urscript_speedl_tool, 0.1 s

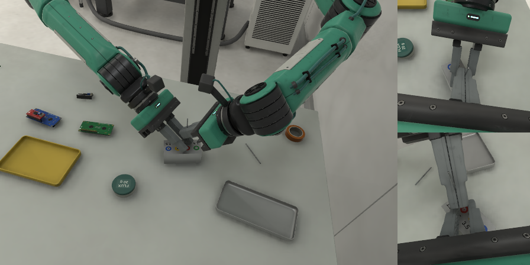R 19 498 413, 73 56 -40, -48 0 -88, 15. L 21 460 413, -61 72 34, 49 0 87, 0. Camera 552, 8 74 67, 99 -10 0

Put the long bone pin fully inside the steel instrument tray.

speedl(in_tool([0.000, 0.000, 0.000, 0.00, 0.00, 0.00]), a=5) # right
rq_move(220) # right
speedl(in_tool([0.005, -0.001, -0.008, 0.00, 0.00, 0.00]), a=5) # left
rq_move(255) # left
